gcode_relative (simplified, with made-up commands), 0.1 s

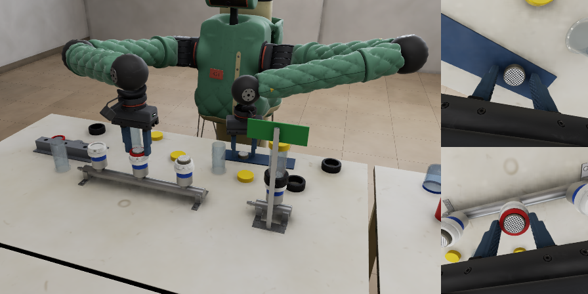R 902 2 126, 0 0 -100, 0 -100 0, 46. L 643 222 21, 0 0 -100, 34 -94 0, 50. Base. Camera 1670 494 612, -83 -28 -48, -33 95 1

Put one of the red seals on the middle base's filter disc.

T1 G91 G1 X0.0 Y0.0 Z0.0 A0.0 B0.0 C0.0 S61.8
T2 G91 G1 X0.0 Y0.0 Z0.0 A0.0 B0.0 C0.0 S21.3
